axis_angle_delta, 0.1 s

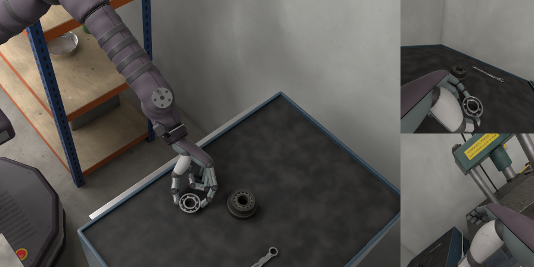R 478 -89 188, 52 83 -22, 85 -51 7, 114, tips 15 -24 137, 21 109 141, 4 109 141, -13 110 136, -28 111 118. L 709 431 13, 53 -57 -63, -73 -68 0, 27, tips 15 -10 140, 15 -70 140, 7 -35 76, -9 -32 67, -22 -32 60. Camera 1091 52 1048, -41 41 -81, 65 76 6

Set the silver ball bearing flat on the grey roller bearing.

right position: 0.0 0.0 0.0; rotation: 0.84 -0.54 -0.09 0.1
left position: 0.0 0.0 0.4; rotation: -0.77 -0.59 0.22 0.2; gripper: 1.2; thumb: 0.1 -2.0 -0.3; index: 0.2 1.9 -0.5; middle: 0.0 0.0 -0.4; ring: 0.0 -0.1 -0.4; little: 0.0 -0.1 -0.3
